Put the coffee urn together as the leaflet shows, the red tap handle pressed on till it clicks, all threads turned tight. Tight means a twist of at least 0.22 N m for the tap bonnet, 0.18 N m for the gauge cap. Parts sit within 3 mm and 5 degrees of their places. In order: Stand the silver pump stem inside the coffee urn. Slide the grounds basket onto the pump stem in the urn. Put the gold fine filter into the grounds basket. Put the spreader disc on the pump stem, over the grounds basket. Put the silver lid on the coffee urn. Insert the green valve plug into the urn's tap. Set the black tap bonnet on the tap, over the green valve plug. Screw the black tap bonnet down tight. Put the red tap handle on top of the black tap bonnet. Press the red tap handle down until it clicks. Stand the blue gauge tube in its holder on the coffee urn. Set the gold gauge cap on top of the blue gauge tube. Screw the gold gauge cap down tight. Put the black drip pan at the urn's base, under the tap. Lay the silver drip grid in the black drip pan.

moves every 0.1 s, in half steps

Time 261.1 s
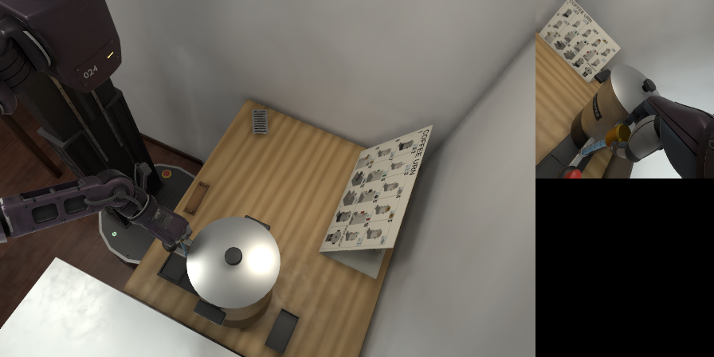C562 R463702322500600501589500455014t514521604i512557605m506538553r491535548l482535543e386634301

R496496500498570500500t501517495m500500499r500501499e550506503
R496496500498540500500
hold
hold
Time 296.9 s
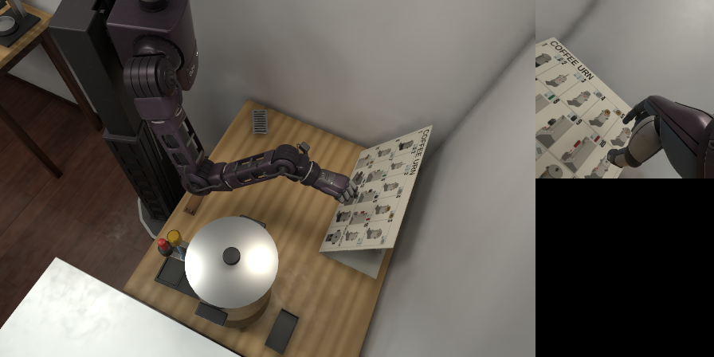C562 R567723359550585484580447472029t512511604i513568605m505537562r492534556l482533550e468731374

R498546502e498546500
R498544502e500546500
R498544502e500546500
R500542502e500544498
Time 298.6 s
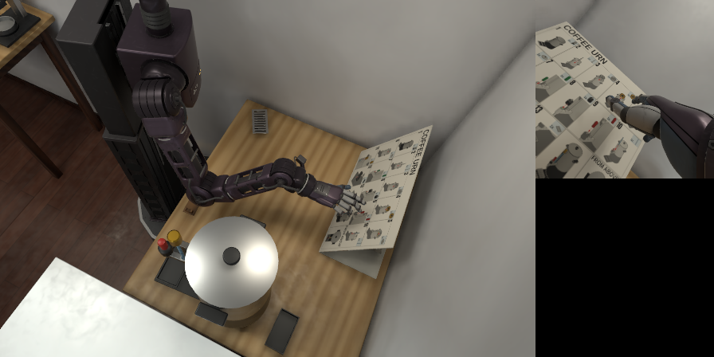C562 R567738359550585484580447472032t562560581i519611590m503598605r488573602l476552585e469748373

Rt487527481i504508493l489549488
Rt495508494i500501500m500506495r499514490l498517490
Rt498495505i495482514m500484510r500495503l501504497
Rt493482511i492454523m500443513r502464514l502488508
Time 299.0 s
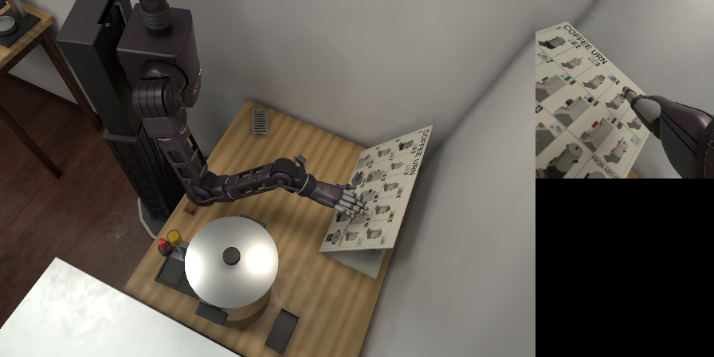C562 R567738359550585484580447472020t551584565i520613590m503620594r486615588l466598576e469748373

Rt484471510i494435517m501420485r504429498l509453508
Rt475464501i498447506m502436463r505430467l513437483
Rt477470494i500469498m501472464r505458459l511453466
Rt484480494i500490498l507483469
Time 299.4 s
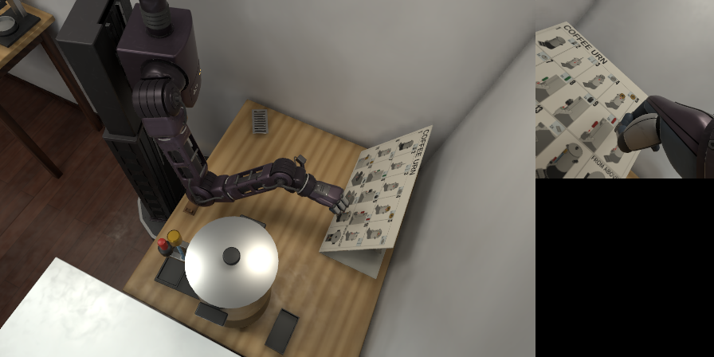C562 R567738359550585484580447472000t524543571i514546606m505537568r492534563l480533558e469748373

Rt493492498i500497499m500498494l503498487
Rt496496499i500498500m501499496r500500495l501500496
R496502496500504500500t498498499i500496499
R493506484498512502500l500500499
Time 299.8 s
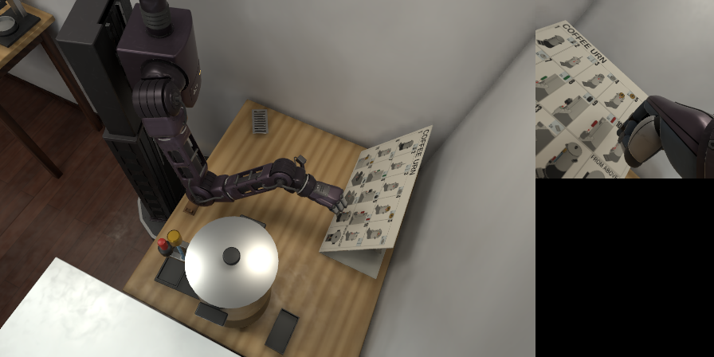C562 R567739358550585483580447470000t518538568i514542605m505536563r492533556l481532551e469748374

R486512469498520504500r500500499
R481518453498530506500
R478522441497536508500
R476524433497540508500
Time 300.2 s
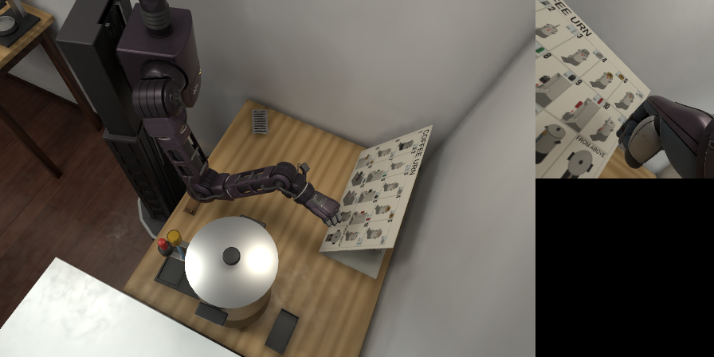C562 R563742347541587472574450455000t518537568i514541605m506536562r492533556l481532551e469749377

R476524433497542508500
R476524433497542508500e510496503
R476524435497542508500e514494497
R476522433495540508500
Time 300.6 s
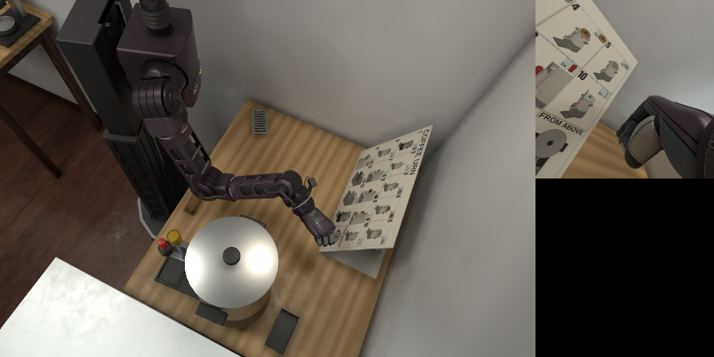C562 R558748333526588461561453436000t518537568i514541605m506536562r492533556l481532551e471748378

R476526431497542508500
R474526434497540508500
R470530434497540510500
R466536432495540510500
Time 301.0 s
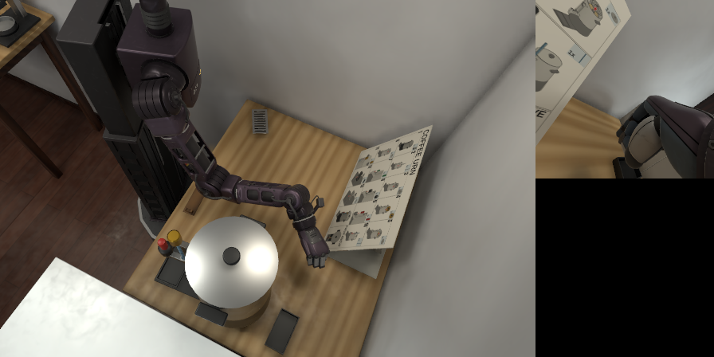C562 R552754319509588454544455422000t518537568i514541605m506536562r492533556l481532551e476747378

R464538434497540510500
R462538438497538510500
R465534446497532508500
R469528458496524506500
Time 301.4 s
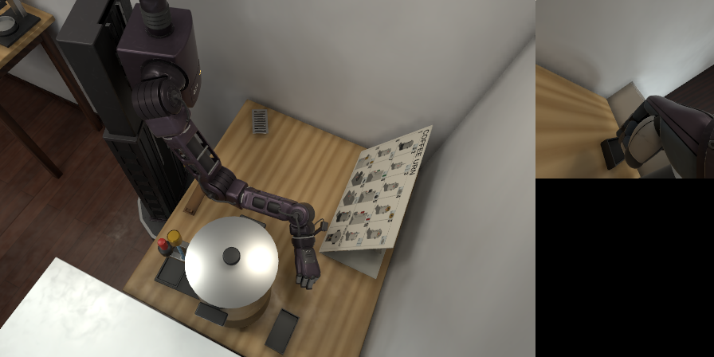C562 R544761306492587452526455415000t518537568i514541605m506536562r492533556l481532551e480744376

R478520471498516504500
R487510485500510502500
hold
hold
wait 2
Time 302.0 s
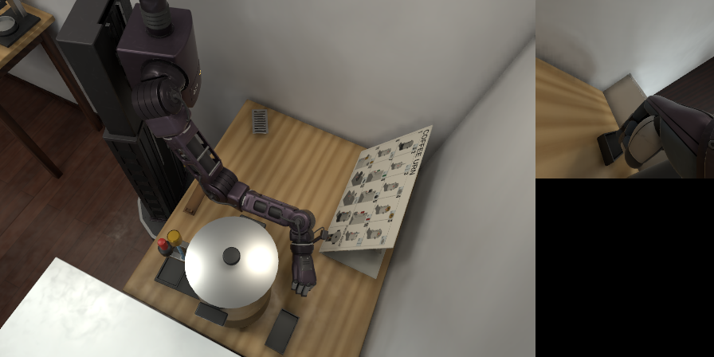C562 R542764303487587452522456413000t518537568i514541605m506536562r492533556l481532551e481743374

Rt507510506
hold
Rt507505509
Rt509490513
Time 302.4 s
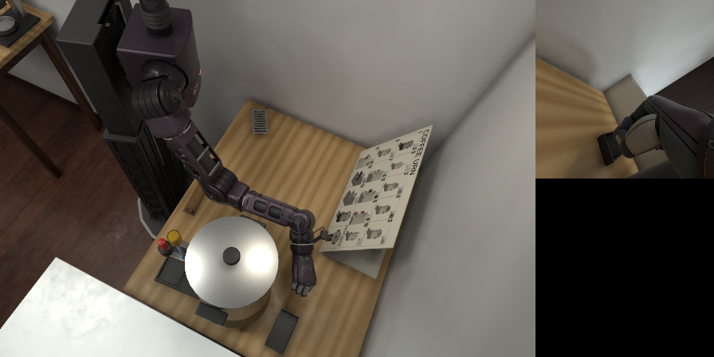C562 R542764303487587452522456413000t525544575i514544606m506536562r492533556l481532551e481743375

Rt510484514
Rt511482512
Rt512485508i500499500
Rt513486505
